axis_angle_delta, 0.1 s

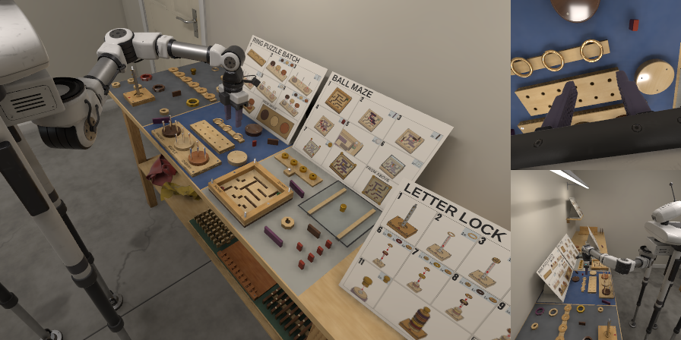R 737 -19 95, -1 0 -100, 0 -100 0, 52. Base. Camera 181 -800 696, 49 57 -66, 78 -63 4

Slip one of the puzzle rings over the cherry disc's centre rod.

position: 1.6 0.2 -3.3; rotation: 0.27 -0.96 -0.03 0.4
base: 0.0 0.0 0.0
